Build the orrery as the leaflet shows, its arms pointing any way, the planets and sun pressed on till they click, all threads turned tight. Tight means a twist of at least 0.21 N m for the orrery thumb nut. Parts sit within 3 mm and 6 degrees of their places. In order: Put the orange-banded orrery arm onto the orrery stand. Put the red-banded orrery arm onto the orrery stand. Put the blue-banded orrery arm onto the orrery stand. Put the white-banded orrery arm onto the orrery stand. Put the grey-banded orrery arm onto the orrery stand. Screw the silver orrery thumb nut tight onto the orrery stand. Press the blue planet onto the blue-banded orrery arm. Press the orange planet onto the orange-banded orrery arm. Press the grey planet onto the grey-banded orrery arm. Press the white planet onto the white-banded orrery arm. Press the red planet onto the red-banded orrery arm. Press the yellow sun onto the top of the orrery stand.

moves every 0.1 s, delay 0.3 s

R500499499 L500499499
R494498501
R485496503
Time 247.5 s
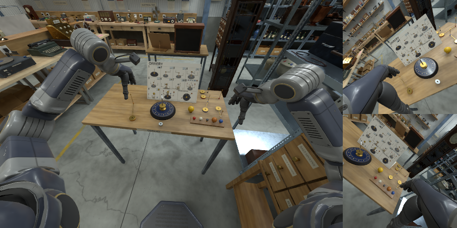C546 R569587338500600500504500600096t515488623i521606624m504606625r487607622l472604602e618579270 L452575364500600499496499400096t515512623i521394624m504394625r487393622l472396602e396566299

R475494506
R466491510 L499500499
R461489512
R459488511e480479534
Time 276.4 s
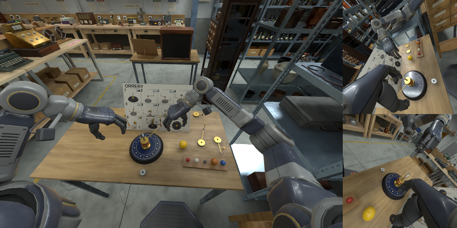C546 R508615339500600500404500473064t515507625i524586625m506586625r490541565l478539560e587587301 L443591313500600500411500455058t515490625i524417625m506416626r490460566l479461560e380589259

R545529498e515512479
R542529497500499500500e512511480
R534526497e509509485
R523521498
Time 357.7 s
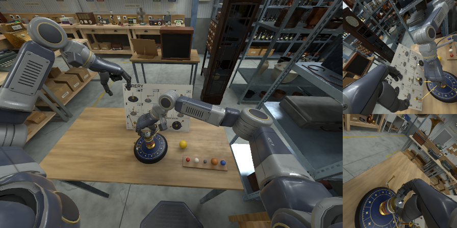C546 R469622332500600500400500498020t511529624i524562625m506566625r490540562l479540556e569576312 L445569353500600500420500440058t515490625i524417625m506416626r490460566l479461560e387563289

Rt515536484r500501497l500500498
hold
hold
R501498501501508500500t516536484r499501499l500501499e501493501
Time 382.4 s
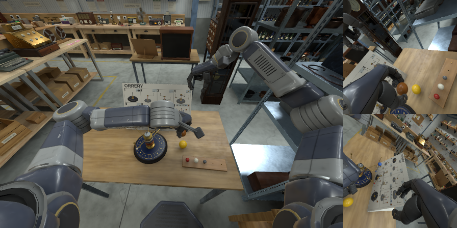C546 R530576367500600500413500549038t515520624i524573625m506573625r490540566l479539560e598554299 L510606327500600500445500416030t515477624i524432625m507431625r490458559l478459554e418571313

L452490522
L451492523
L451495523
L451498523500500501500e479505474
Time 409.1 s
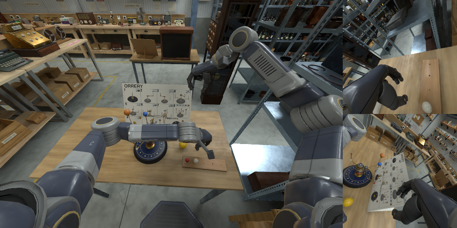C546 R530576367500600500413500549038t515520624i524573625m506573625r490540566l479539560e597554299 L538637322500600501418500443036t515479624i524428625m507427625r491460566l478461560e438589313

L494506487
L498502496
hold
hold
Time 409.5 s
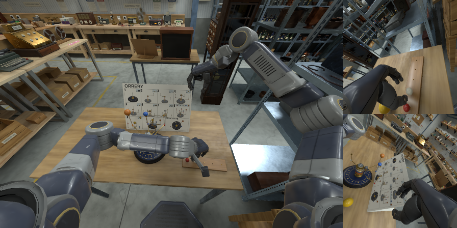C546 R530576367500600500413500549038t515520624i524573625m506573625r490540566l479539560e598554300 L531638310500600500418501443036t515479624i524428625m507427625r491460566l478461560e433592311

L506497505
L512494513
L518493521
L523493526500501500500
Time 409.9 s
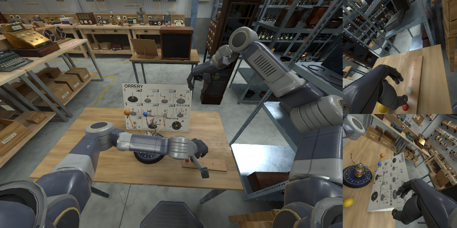C546 R530577367500600500413500549038t515520624i524573625m506573625r490540566l479539560e598554299 L531638310500600500418500443036t515479624i524428625m507427625r491460566l478461560e432592311

L524496528e521489507
L522500527e520490506
L516505521
L509509513
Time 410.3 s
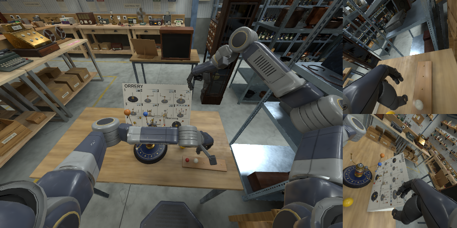C546 R530577367500600500413500549038t515520624i524573625m506573625r490540566l479539560e598554299 L540635320500600500418500443036t515479624i524428625m507427625r491460566l478461560e439589313

L503506505
hold
L499500499500500500500
hold
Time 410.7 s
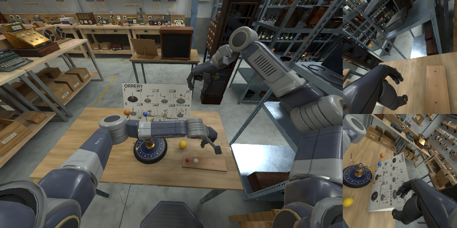C546 R530576367500600500413500549038t515520624i524573625m506573625r490540566l479539560e597554299 L547638328500600500418500443036t515479624i524428625m507427625r491460566l478461560e445587314

hold
L494495493
L488491486
L481492478
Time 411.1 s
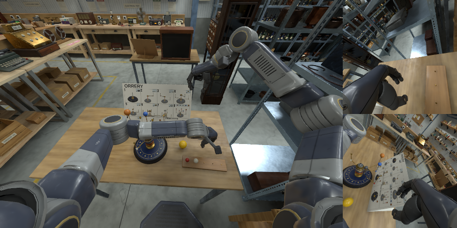C546 R530576367500600500413500549038t515520624i524573625m506573625r490540566l479539560e598554299 L547638328500600500417500443036t515479624i524428625m507427625r491460566l478461560e446587314

L476495471
L475498469e479505495
L476501471e480505495
L482505477e485506495
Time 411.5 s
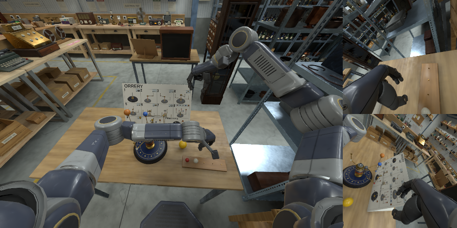C546 R530576367500600500413500549038t515520624i524573625m506573625r490540566l479539560e597554299 L541635321500600500417500443036t515479624i524428625m507427625r491460566l478461560e441588314

L488508485
L494506492
L498502497500500500500
hold
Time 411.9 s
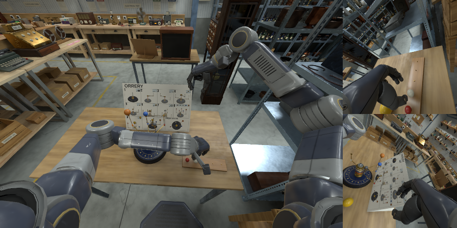C546 R530576367500600500413500549038t515520624i524573625m506573625r490540566l479539560e598554300 L532637310500600500418500443036t515479624i524428625m507427625r491460566l478461560e433591312

hold
L506496506
L512494513
L519493521
L523494527
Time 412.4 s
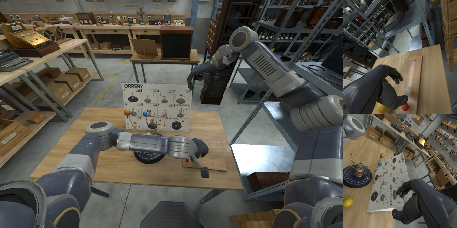C546 R530576367500600500413500549038t515520624i524573625m506573625r490540566l479539560e598554299 L531638309500600500418500443036t515479624i524428625m507427625r491460566l478461560e432592311

L525496529e522489507
L523500528e521490506
L517505521
L509509513
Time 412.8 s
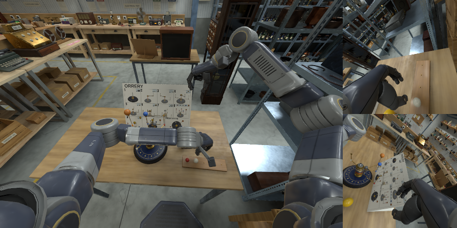C546 R530576367500600500413500549038t515520624i524573625m506573625r490540566l479539560e598554300 L539635318500600500418500443036t515479624i524428625m507427625r491460566l478461560e439589313

L503506506
L500502501
hold
hold
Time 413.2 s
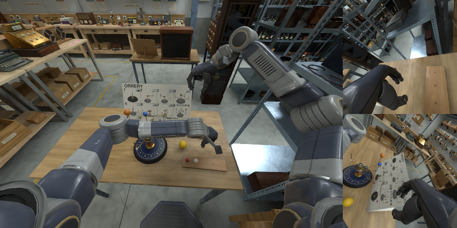C546 R530576367500600500413500549038t515520624i524573625m506573625r490540566l479539560e597554299 L547637328500600500417500444036t515479624i524428625m507427625r491460566l478461560e446587314

hold
hold
L493496492
L487493483
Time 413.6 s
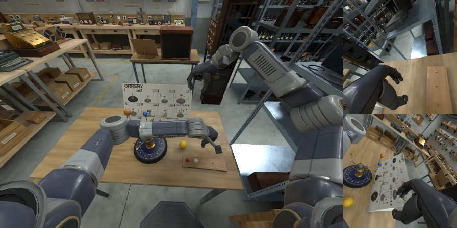C546 R530576367500600500413500549038t515520624i524573625m506573625r490540566l479539560e597554299 L548638329500600500418500443036t515479624i524428625m507427625r491460566l478461560e446587314

L481493476
L476494470e481502497
L474496469e479503496
L475499471e480506494
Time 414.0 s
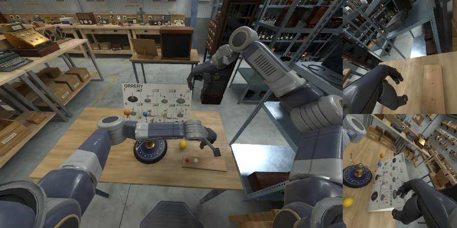C546 R530576367500600500413500549038t515520624i524573625m506573625r490540566l479539560e597554299 L544636324500600500418500443036t515479624i524428625m507427625r491460566l478461560e444588314

L481505477e485507494
L487509486
L494507493
hold
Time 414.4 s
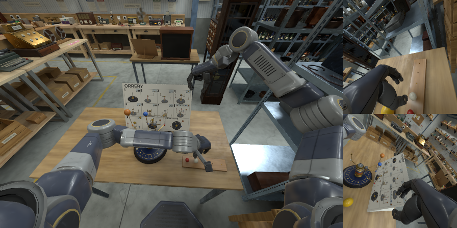C546 R530576367500600500413500549038t515520624i524573625m506573625r490540566l479539560e598554300 L534636312501600500418501443036t515479624i524428625m507427625r491460566l478461560e435590312

hold
hold
L508495508
L517492518
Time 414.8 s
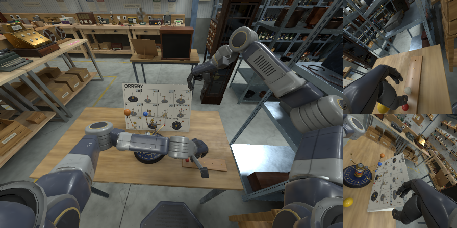C546 R530576367500600500413500549038t515520624i524573625m506573625r490540566l479539560e598554299 L531638309500600500418500443036t515479624i524428625m507427625r491460566l478461560e432592311

L526493528
L530496533500499500500
L524502529e522492505
L515508520501500500500
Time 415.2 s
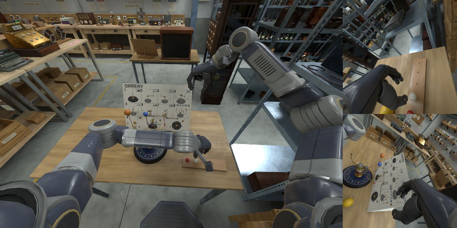C546 R530576367500600500413500549038t515520624i524573625m506573625r490540566l479539560e598554300 L537636315500600500418500443036t515479624i524428625m507427625r491460566l478461560e436590312

L506507509
L501502501
hold
hold
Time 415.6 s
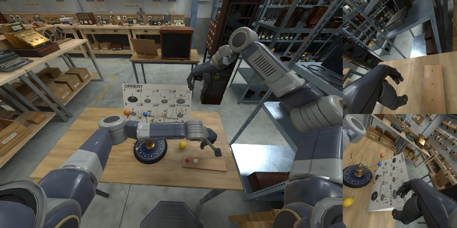C546 R530577367500600500413500549038t515520624i524573625m506573625r490540566l479539560e597554299 L546638326499600500418499443036t515479624i524428625m507427625r491460566l478461560e445588314

L492495490
L483491481
L474492471
L469497465e473506495
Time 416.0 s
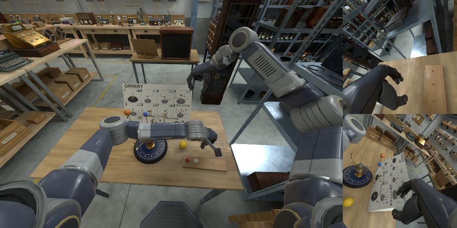C546 R530577367500600500413500549038t515520624i524573625m506573625r490540566l479539560e598554299 L546638326500600500418500443036t515479624i524428625m507427625r491460566l478461560e446588314

L473504469e477507494
L481509478e482508494
L490507488
L497503496500500500500
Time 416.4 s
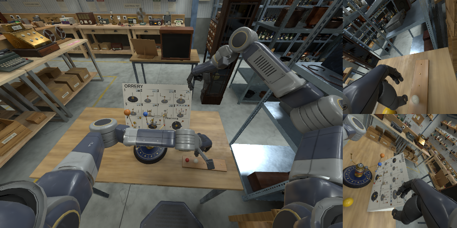C546 R530576367500600500413500549038t515520624i524573625m506573625r490540566l479539560e598554299 L535636313500600501418501443036t515479624i524428625m507427625r491460566l478461560e437590313

L500500499
hold
L500499500
L505496505
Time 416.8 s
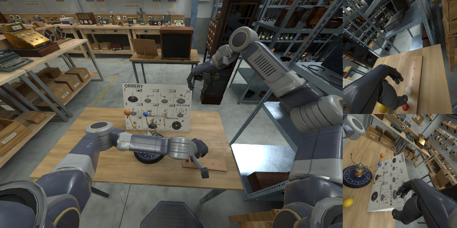C546 R530576367500600500413500549038t515520624i524573625m506573625r490540566l479539560e598554299 L531638309500600501418500443036t515479624i524428625m507427625r491460566l478461560e432592311

L512494511
L518493519
L522493525
L523496527
L521499526500500500500e519492505
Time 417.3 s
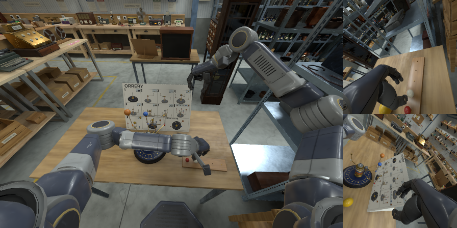C546 R530576367500600500413500549038t515520624i524573625m506573625r490540566l479539560e598554300 L534637312500600500418500443036t515479624i524428625m507427625r491460566l478461560e435591312

L515505519e514494503
L509508512
L503506505
hold
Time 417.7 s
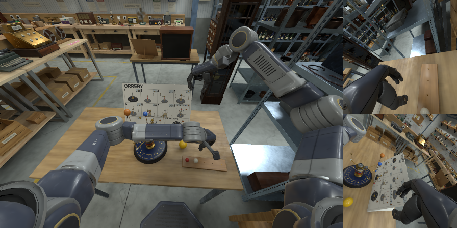C546 R530576367500600500413500549038t515520624i524573625m506573625r490540566l479539560e597554299 L544635324500600500418499443036t515479624i524428625m507427625r491460566l478461560e443588314

L499500499
hold
hold
hold
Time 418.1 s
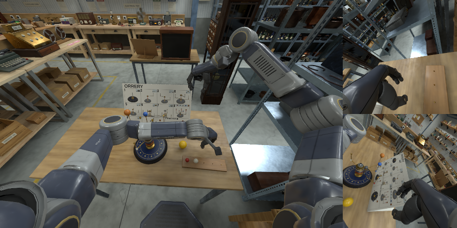C546 R530577367500600500413500549038t515520624i524573625m506573625r490540566l479539560e598554299 L546638327500600500418500443036t515479624i524428625m507427625r491460566l478461560e446588314

L494496492
L488494484
L482493477
L477493473
L475496471e479502497
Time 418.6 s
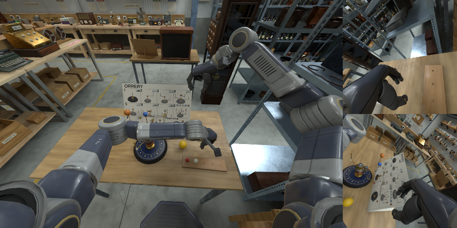C546 R530577367500600500413500549038t515520624i524573625m506573625r490540566l479539560e597554299 L545637325500600500418500443036t515479624i524428625m507427625r491460566l478461560e445588314

L476500472499501500500
L482505480
L489509488
L495506494
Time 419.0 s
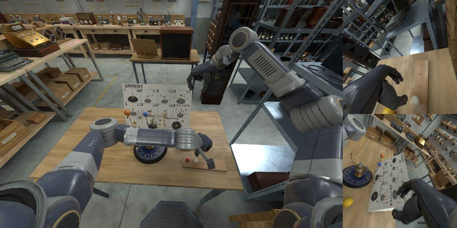C546 R530577367500600500413500549038t515520624i524573625m506573625r490540566l479539560e598554299 L536635314500600500418500443036t515479624i524428625m507427625r491460566l478461560e437589313

L498502497
hold
hold
L499510499
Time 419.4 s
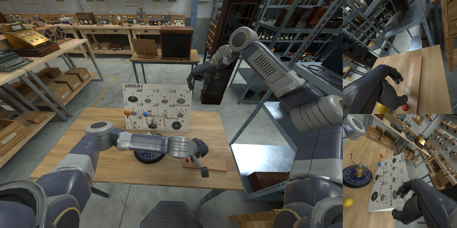C546 R530576367500600500413500549038t515520624i524573625m506573625r490540566l479539560e598554299 L531638309500600500417500444036t515479624i524428625m507427625r491460566l478461560e432592311

L499521499
L499522499
L500516500501499500500
L500509499
hold
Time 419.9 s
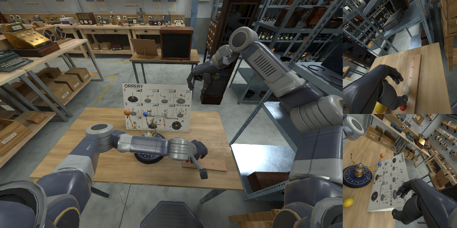C546 R530576367500600500413500549038t515520624i524573625m506573625r490540566l479539560e598554300 L531643309500600499417500444036t515479624i524428625m507427625r491460566l478461560e432595309

hold
hold
Lt500494500i500504500m500505500
hold
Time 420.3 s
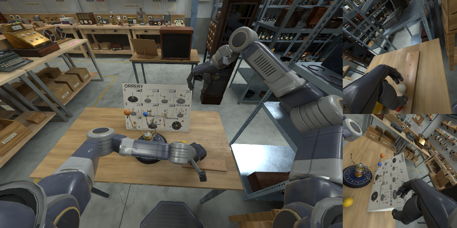C546 R530576367500600500413500549038t515520624i524573625m506573625r490540566l479539560e598554300 L531647309500600500418500443036t515479624i524428625m507427625r491460566l478461560e432597308

Li500504500m500505500
Lt500495500i500504500m500505500
Lt500496500i500504500m500505500
Lt500496500i500504500m500505500
Lt500496500i500504500m500506500
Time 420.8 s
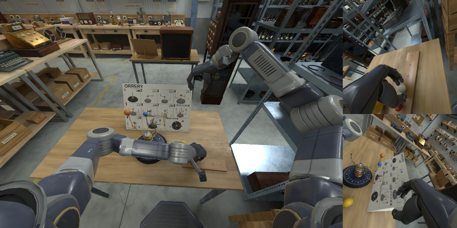C546 R530576367500600500413500549038t515520624i524573625m506573625r490540566l479539560e598554299 L531647309500600500418500443026t515473624i524432625m507433625r491460566l478461560e432597308

Lt500501500i500504500m500501500
Li500505500m500500499
L499500499t500498499i500501500m500502499
Lt500492498m500505498r500500499l501500499
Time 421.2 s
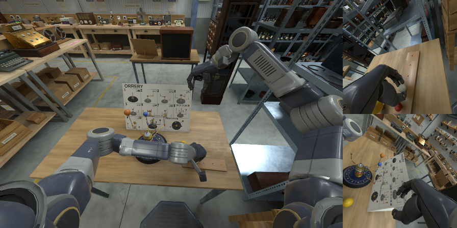C546 R530576367500600500413500549038t515520624i524573625m506573625r490540566l479539560e598554300 L531647309500600500418500443019t515471625i524437625m507437626r491460566l478461560e432597308

Lr499500497l501500497
L499499499i500501499m500504499
Lt500494499r500500497
L499496499r500499498l500499498e500495503
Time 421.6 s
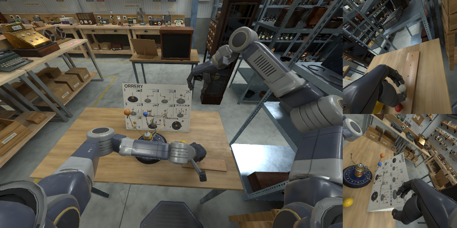C546 R530576367500600500413500549038t515520624i524573625m506573625r490540566l479539560e598554299 L531647309500600500418500443018t515471624i524437626m507438626r491460565l479461559e432597308

L500493499r500499498
L498487499500501500500
L495480500
L485474501500501500500
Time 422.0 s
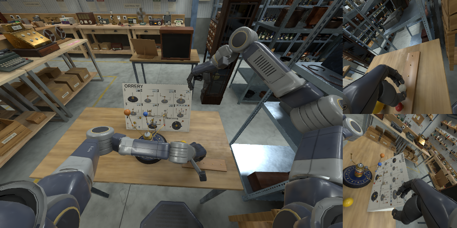C546 R530576367500600500413500549038t515520624i524573625m506573625r490540566l479539560e598554299 L531646309500600500418500443018t515470625i524437625m507437626r490459562l479460556e432596308

L473471502500501500500t501494499i499502500m499505498r500500499l500500499e472484500
L463471503500501500500e462481496
L457473503500501500500e457481490
L456475504500501500500t500493498r500499499e454482484
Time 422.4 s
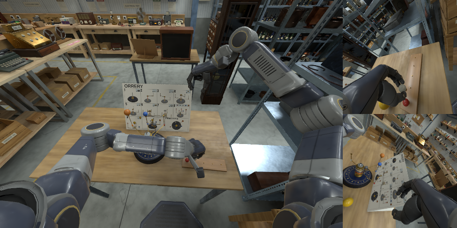C546 R530576367500600500413500549038t515520624i524573625m506573625r490540566l479539560e597554299 L527637310500600500417500444018t515470625i524437625m507437626r490459561l479460555e429593310

L455476504l501500499e455481479
L455477504r500499499
L455479504
L454479504
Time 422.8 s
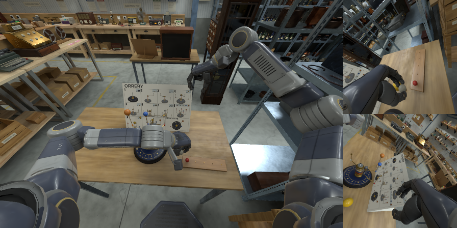C546 R530576367500600500413500549038t515520624i524573625m506573625r490540566l479539560e598554299 L509625312501600500416501445017t516470625i523437625m506438626r490459560l478460555e411585305

L454480504499499501500
L454481504499498501500
L454481504500498501500e472488456
L454482504500498500500e477491454
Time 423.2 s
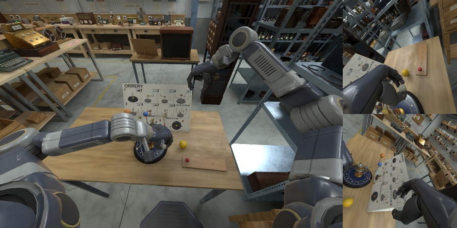C546 R530576367500600500413500549038t515520624i524573625m506573625r490540566l479539560e598554299 L488616314501600500416501445017t516470625i523437625m506438626r490458559l479459554e391578291

L455484505500497500500t499494498e484497457
L461489504e489500464
L471494503499498501500
L482498501499498501500
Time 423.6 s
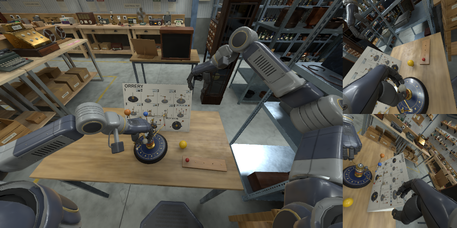C546 R530576367500600500413500549038t515520624i524573625m506573625r490540566l479539560e598554300 L468608316501600500418501442017t516470625i523437625m506438626r490458559l479459554e378573271

L493500500
hold
hold
hold
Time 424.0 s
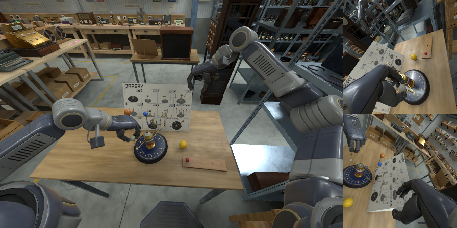C546 R530576367500600500413500549038t515520624i524573625m506573625r490540566l479539560e598554300 L457605318500600500420500440017t515470624i523438625m506438626r490458559l479459554e375574259

hold
hold
L501500499
L502500499
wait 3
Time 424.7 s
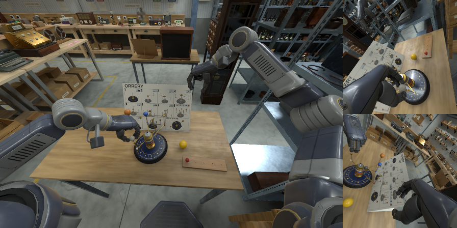C546 R530576367500600500413500549038t515520624i524573625m506573625r490540566l479539560e598554300 L457606318500600499420500440017t515470624i523438625m506438626r490458559l479459554e375574258

L500504499
L500510498
L500510498
L500507499
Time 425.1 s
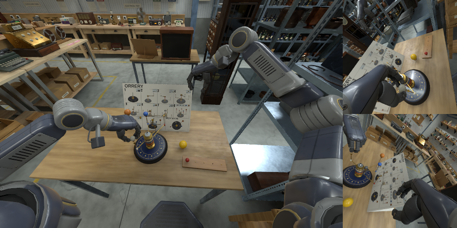C546 R530576367500600500413500549038t515520624i524573625m506573625r490540566l479539560e598554300 L457606318500600500420500440017t515470624i523438625m506438626r490458559l479459554e375574259

hold
hold
L500500499
hold
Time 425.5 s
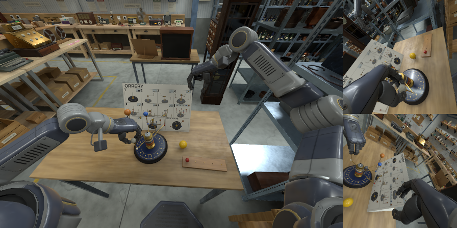C546 R530576367500600500413500549038t515520624i524573625m506573625r490540566l479539560e598554300 L457610318500600499420500440017t515470624i523438625m506438626r490458559l479459554e375576258

hold
Lt499495499
L500501498t500498500i500501500m500501500
L499500498t500501500i500499500m500499500
L499499498t500502500i500497500m500498500
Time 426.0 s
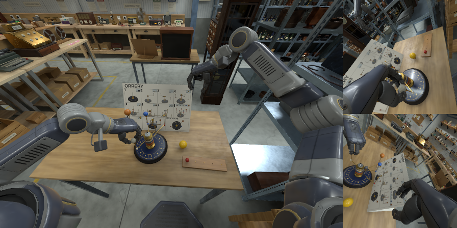C546 R530576367500600500413500549038t515520624i524573625m506573625r490540566l479539560e598554300 L457610318500600499420500440017t515470624i523438625m506438626r490458559l479459554e375577257

L500496498t500503500i500496500m500497500
L500493498t500505500i500496500m500496500
L501490499t500503500i500496500m500495500r500500501l500500501
L501489499r500502503l500501502
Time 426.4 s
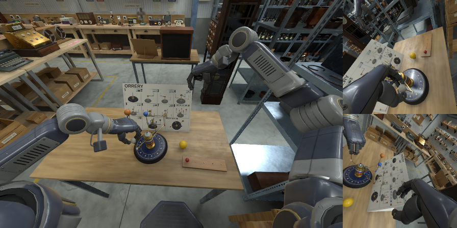C546 R530576367500600500413500549038t515520624i524573625m506573625r490540566l479539560e598554300 L457610317500600500420500440020t515472624i524436626m506436626r490458559l479459554e375577257

L501492499r500501505l500501504
Lr500501505l500501504
Lr500500502
Lr500500502l500500502
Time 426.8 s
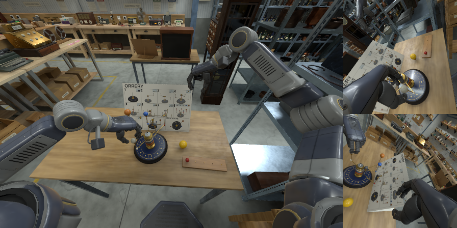C546 R530576367500600500413500549038t515520624i524573625m506573625r490540566l479539560e598554300 L457606317500600500420500440029t515475624i523432625m506431626r490459560l479460555e375575258

Lt500495500i500504500m500505500
Li500505500m500506500
Lt500495500i500505500m500506500
Lt500496500i500505500m500506500
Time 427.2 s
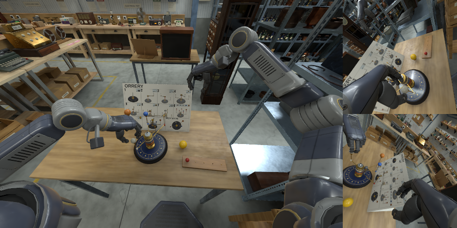C546 R530576367500600500413500549038t515520624i524573625m506573625r490540566l479539560e598554300 L457606317500600499420500440029t515475624i523431625m506431626r490460565l478461559e375574258

Lt500496500i500505500m500506500
Lt500496500i500506500m500506500
Lt500496500i500506500m500506499
Lt500496500i500506500m500506499
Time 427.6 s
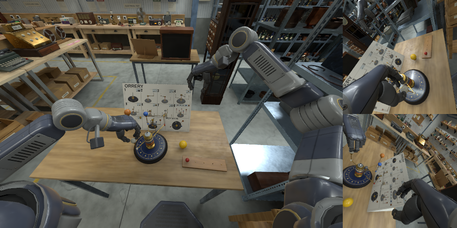C546 R530576367500600500413500549038t515520624i524573625m506573625r490540566l479539560e598554300 L457606317500600499420500440016t515469624i524438626m506439626r490460566l478461559e375575258

Lt500496500i500506500m500506500
Lt500495500i500506500
L500500499t500495500
L500503499t500495500
